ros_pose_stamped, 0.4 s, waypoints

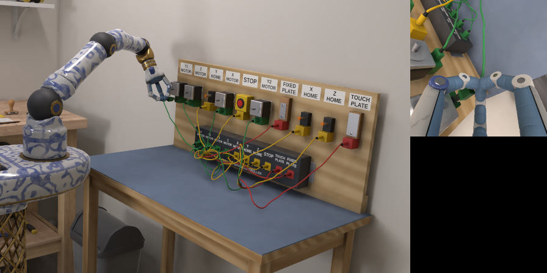R 644 116 225, 15 -54 -83, -34 76 -55, 0, tips 0 -5 134, 7 4 131, -5 7 134. Base. Camera -693 -1588 582, 66 71 -23, 74 -67 7
pose: {position: {x: 0.6443, y: 0.1158, z: 0.2247}, orientation: {x: -0.187, y: 0.938, z: -0.291, w: 0.020}}
gripper: {position: 0.0000}
thumb: {thumb_x: 0.0000, thumb_y: -0.0049, thumb_z: 0.1340}
index: {index_x: 0.0075, index_y: 0.0041, index_z: 0.1313}
middle: {middle_x: -0.0051, middle_y: 0.0069, middle_z: 0.1345}
base: {forward: 0.0000, left: 0.0000, turn_left: 0.000}

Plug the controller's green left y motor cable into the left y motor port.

pose: {position: {x: 0.6528, y: 0.1167, z: 0.2245}, orientation: {x: -0.177, y: 0.928, z: -0.328, w: 0.019}}
thumb: {thumb_x: 0.0000, thumb_y: 0.0064, thumb_z: 0.1248}
index: {index_x: -0.0017, index_y: -0.0009, index_z: 0.1232}
middle: {middle_x: 0.0090, middle_y: -0.0051, middle_z: 0.1213}
base: {forward: 0.0000, left: 0.0002, turn_left: 0.000}
